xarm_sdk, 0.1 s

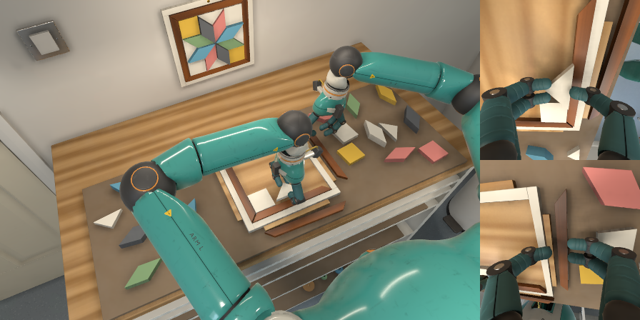R 535 -131 53, 0 16 -99, 0 -99 -16, 21, tips 0 -20 130, 12 18 131, -12 18 131. L 412 31 45, -1 1 -100, -100 0 1, 25, tips 0 22 129, 12 -20 131, -12 -20 131. Base. Camera 42 270 778, 56 -18 -81, -39 -92 -6
right.set_servo_cartesian([535.3, -131.2, 52.7, -170.9, -0.1, 0.1])
right.set_gripper_position(142)
right.move_thumb(0.0, -19.8, 129.6)
right.move_index(11.5, 18.2, 130.8)
right.move_middle(-11.5, 18.4, 130.8)
left.set_servo_cartesian([412.2, 30.8, 45.1, 179.7, 0.3, -90.2])
left.set_gripper_position(167)
left.move_thumb(0.0, 21.8, 129.4)
left.move_index(11.5, -19.6, 130.7)
left.move_middle(-11.5, -20.5, 130.8)
base.move(0.0, 0.0, 0.0)

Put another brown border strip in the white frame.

right.set_servo_cartesian([533.9, -129.9, 38.8, -170.9, 0.0, 0.2])
right.set_gripper_position(139)
right.move_thumb(0.0, -19.4, 130.0)
right.move_index(11.5, 18.0, 130.3)
right.move_middle(-11.5, 18.1, 130.3)
left.set_servo_cartesian([411.9, 31.3, 38.1, 175.9, 1.1, -90.2])
left.set_gripper_position(69)
left.move_thumb(0.0, 12.8, 125.4)
left.move_index(11.5, -12.6, 127.7)
left.move_middle(-11.5, -12.5, 127.8)
base.move(0.0, 0.1, 0.0)
